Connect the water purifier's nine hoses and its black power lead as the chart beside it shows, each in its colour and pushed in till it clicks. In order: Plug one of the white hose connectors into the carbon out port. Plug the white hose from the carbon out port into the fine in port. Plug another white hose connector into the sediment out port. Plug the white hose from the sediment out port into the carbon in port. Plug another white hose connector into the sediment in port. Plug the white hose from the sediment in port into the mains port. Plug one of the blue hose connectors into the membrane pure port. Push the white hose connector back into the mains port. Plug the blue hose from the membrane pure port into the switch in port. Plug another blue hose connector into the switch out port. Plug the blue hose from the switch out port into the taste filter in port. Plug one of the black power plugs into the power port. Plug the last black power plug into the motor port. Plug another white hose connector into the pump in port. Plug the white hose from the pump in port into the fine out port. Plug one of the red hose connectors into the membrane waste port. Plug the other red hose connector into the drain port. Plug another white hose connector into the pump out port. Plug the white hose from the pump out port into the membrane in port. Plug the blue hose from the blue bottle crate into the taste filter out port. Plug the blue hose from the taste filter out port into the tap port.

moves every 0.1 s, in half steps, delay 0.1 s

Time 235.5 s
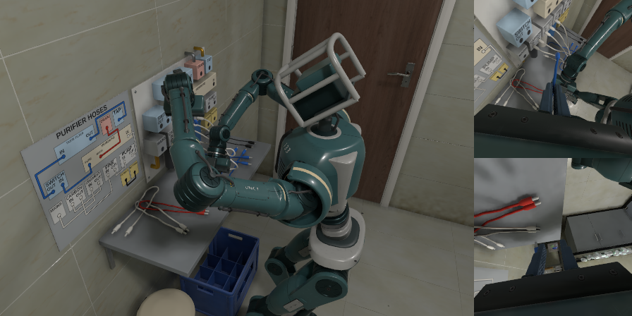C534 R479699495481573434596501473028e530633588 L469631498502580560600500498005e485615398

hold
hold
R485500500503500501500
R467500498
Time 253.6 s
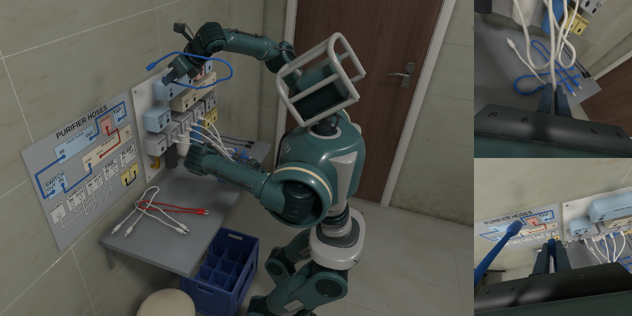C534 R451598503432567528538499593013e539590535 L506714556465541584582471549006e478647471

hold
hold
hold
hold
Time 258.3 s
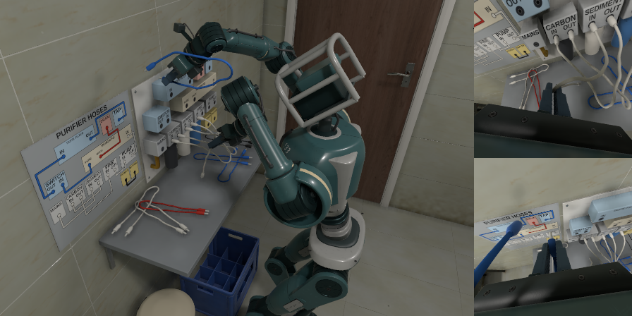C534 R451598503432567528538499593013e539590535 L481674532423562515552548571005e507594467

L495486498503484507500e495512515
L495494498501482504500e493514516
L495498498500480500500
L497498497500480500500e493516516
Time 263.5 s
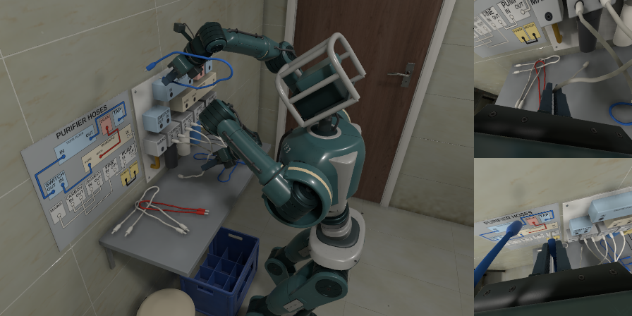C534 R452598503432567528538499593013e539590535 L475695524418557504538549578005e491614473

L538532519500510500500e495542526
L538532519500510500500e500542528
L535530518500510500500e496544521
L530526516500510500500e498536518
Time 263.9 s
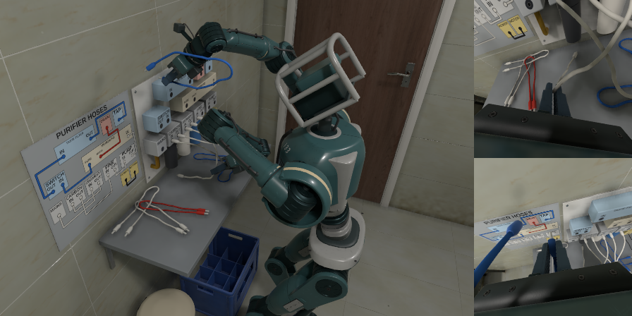C534 R452598503432567528538499593013e539590535 L484703529418557512545549574005e489626480

L524520512500508500500e501528514
L521516509e500524511
L513510506500502500500e501516508
Le501506504
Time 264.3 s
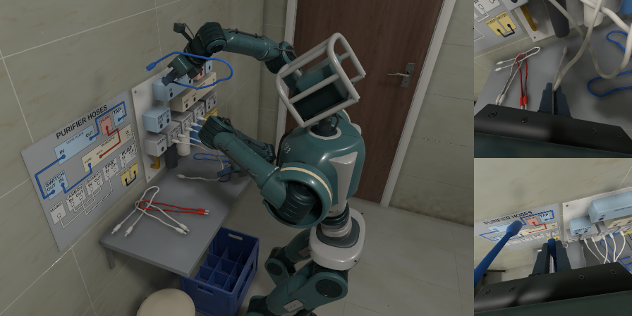C534 R451598503432567528538499593013e539590535 L489708531419557515549549572005e489631482

hold
hold
hold
L492488497500496500500
L484474491500490500500
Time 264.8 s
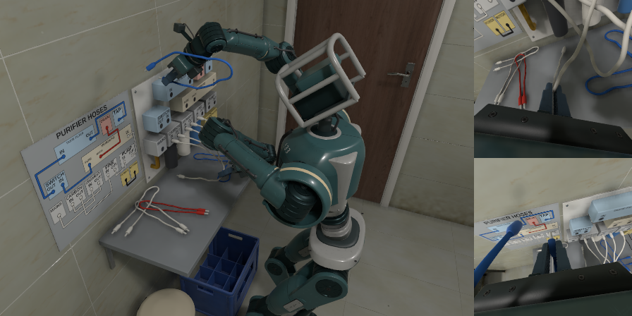C534 R451598503432567528538499593013e539590535 L490708531419557516549549572005e489632482

L478464489499484498500
L476458488500480500500
L471450486500478500500
L467444483500476500500
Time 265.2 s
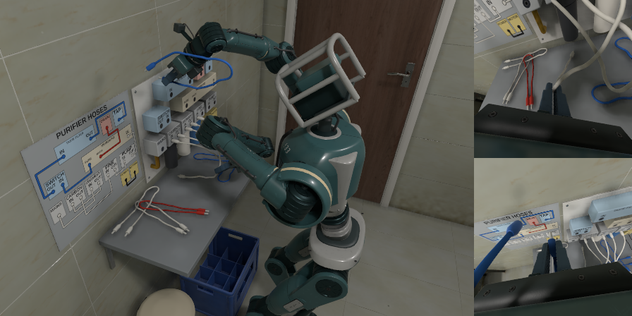C534 R451598503432567528538499593013e539590535 L485701529418557507541549577005e488628479

L467442481500474500500
L467442483500474500500e502468482
L468444485500474500500e514454486
L469450487500476500500e517456489
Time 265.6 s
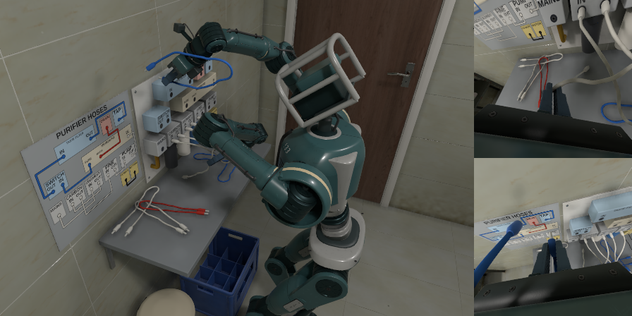C534 R451598503432567528538499593013e539590535 L478687525419557490524549584005e487620473

L471456488500476500500e512470491
L472460490500478500500e513474495
L473464491500478500500e519472499
L475468493500478500500e515480500
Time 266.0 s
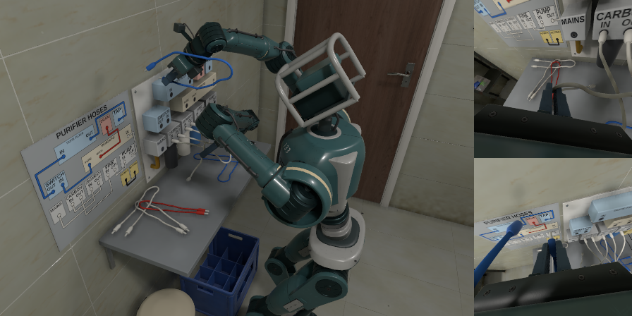C534 R451598503432567528538499593013e539590535 L471678522422558476510549587005e491614472

L476472494500480500500
L476478494500482500500
L478478494500480500500
L478478494500480500500e512492508
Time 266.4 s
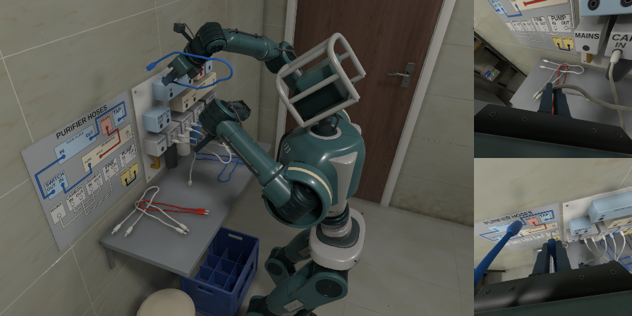C534 R451598503432567528538499593013e539590535 L466672521427558465497549587005e491613472

L479478496498482501500e522484511
L479478496500482500500e517490510
L479478496500482500500
L479478496501482502500
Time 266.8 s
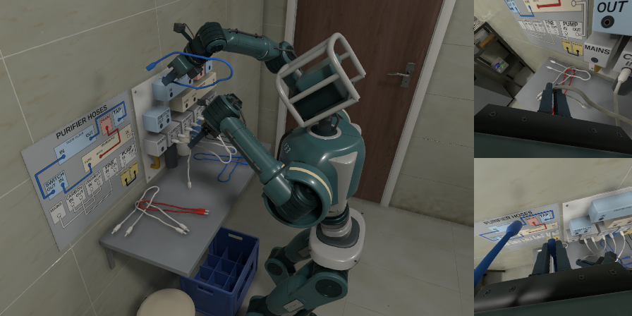C534 R452598503432567528538499593013e539590535 L462667520433558454484549585005e494611474

L483482496501482502500
L485484495500484500500
L488486496500488500500
L490490497500492500500
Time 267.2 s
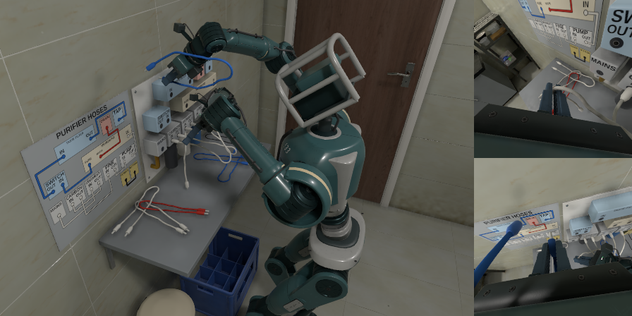C534 R451598503432567528538499593013e539590535 L458664519439558446474549583005e495613476

L495494498
L497498499
hold
hold
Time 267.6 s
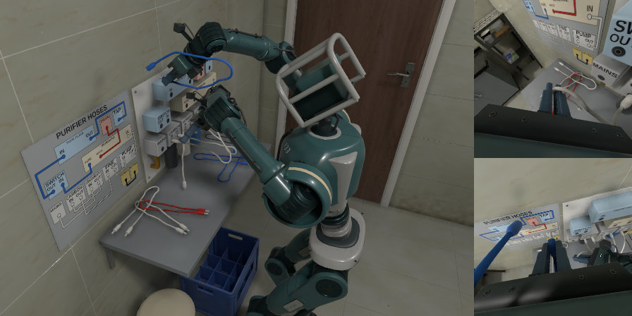C534 R451598503432567528538499593013e539590535 L457663519440558445472549582005e495613477

hold
hold
hold
hold
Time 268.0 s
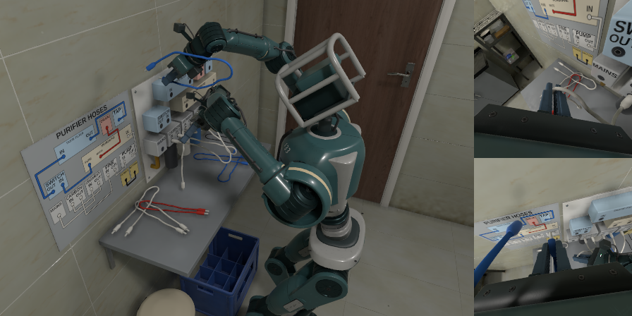C534 R451598503432567528538499593013e539590535 L457663519440558445472549582005e495613477

hold
hold
hold
hold
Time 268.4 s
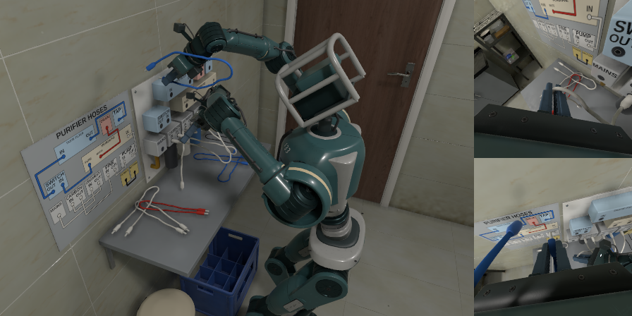C534 R451598503432567528538499593013e539590535 L457663519440558445472549582005e495613477

hold
hold
L500508500
L502518499501502502500
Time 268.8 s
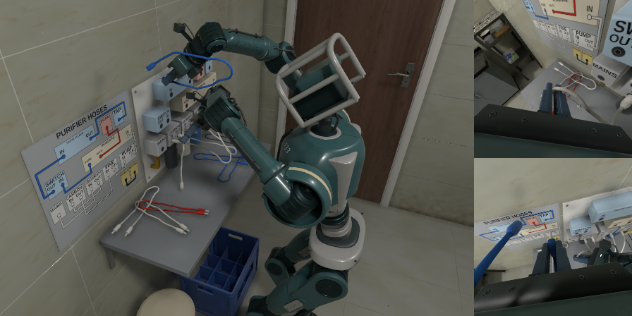C534 R451598503432567528538499593013e539590535 L457663519440558445472549582005e495613477

L502526499
L502526499500504500500
L507526501500506500500
L513524501500508500500
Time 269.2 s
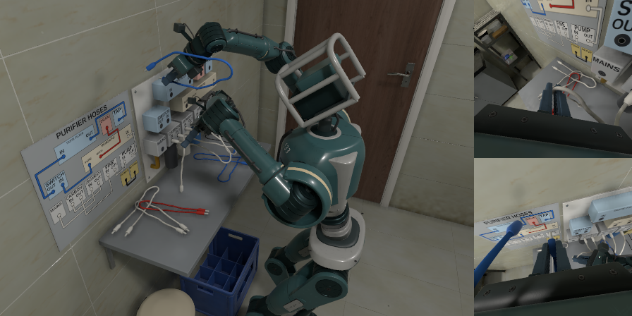C534 R451598503432567528538499593013e539590535 L457668519438557446473549583005e494615477

L520518503500512500500
L527514504500514500500
L532512504500516500500e507486497
L534512504500516500500
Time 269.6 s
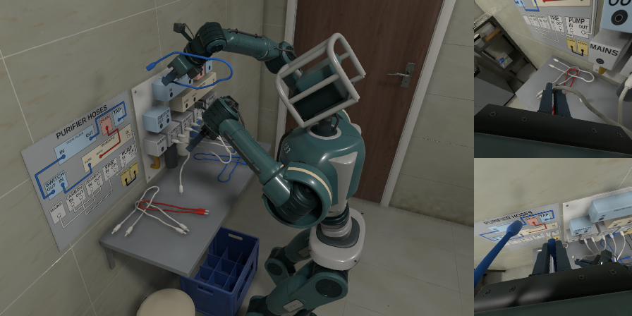C534 R451598503432567528538499593013e539590535 L463672520433557453482549585005e494613476

L534512504500516500500
L535514506499518498500
L535516507501520497500
L537518507502520499500
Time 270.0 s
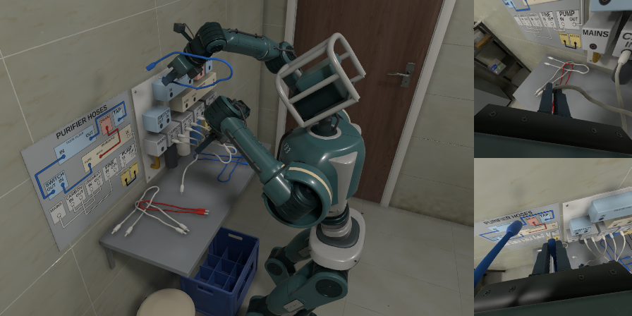C534 R451598503432567528538499593013e539590535 L471675521427558463495549587005e495612475

L537518507500520500500
L537520507500520500500
L536522509500520500500
L537524511500520500500
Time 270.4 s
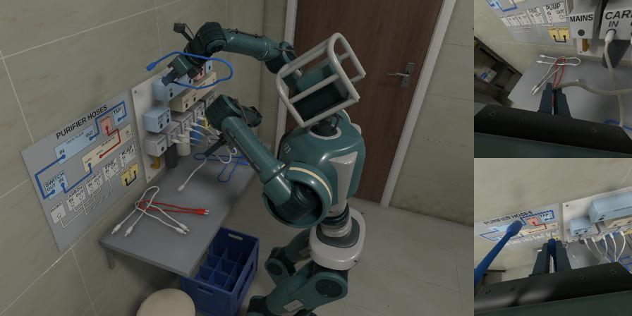C534 R451598503432567528538499593013e539590535 L479679522422558474507549587005e496611476

L536528514500520500500e513502516
L536532514500520500500
L535532516500520500500
L535534518500520500500
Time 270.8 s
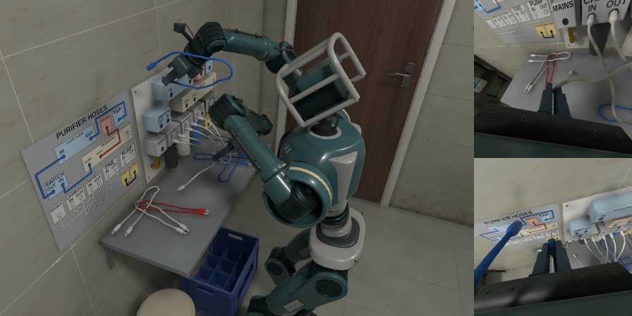C534 R451598503432567528538499593013e539590535 L486686525419557486520549585005e498612480

L529534519500520500500
L524536518500520500500
L517538517500518500500e498526516
L511538517500516500500e486538512
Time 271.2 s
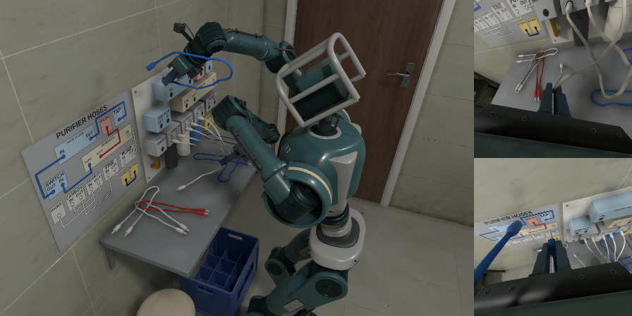C534 R452598503432567528538499593013e539590535 L492694529418557498532549581005e499616484

L505538517500516500500e487536510
L505536517500516500500e488534509
L505530513500514500500e488532507
L504522509500510500500e489526504
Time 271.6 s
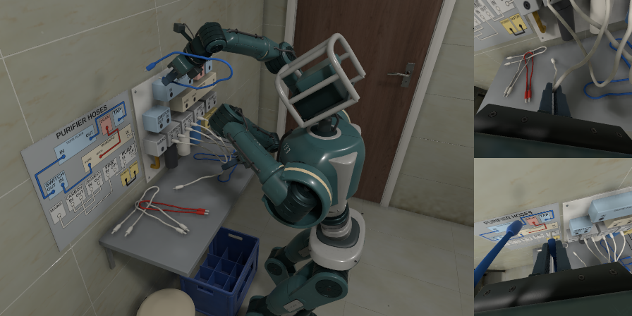C534 R451598503432567528538499593013e539591534 L493701533418557507541549577005e496624486

L502512506e493516503
hold
hold
hold
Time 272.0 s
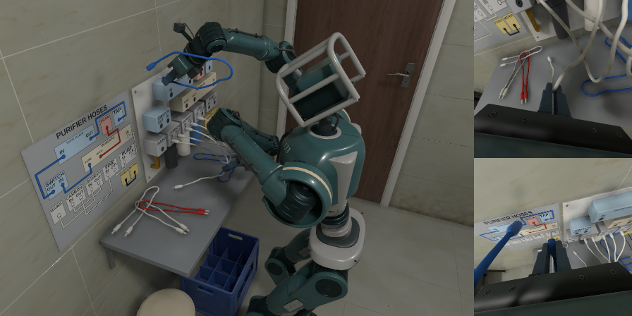C534 R451598503432567528538499593013e539590535 L493703534419557509543549576005e495626486

L497508503500502500500
L495516509500504500500e492522501
L494522511500506500500e487530501
L493522509500506500500e487530501
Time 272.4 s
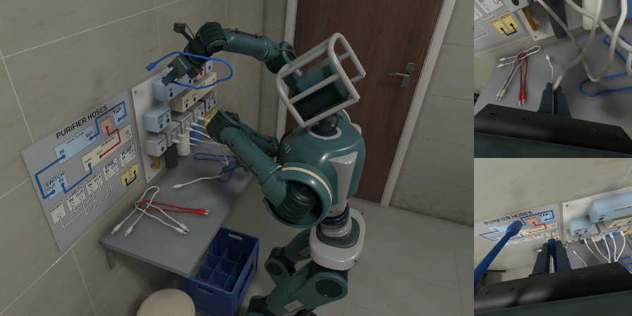C534 R451598503432567528538499593013e539591535 L492706535419557511545549575005e494630486

L495520509500506500500e489526500
L497518508500504500525e492526501
L498512505e494518500
hold
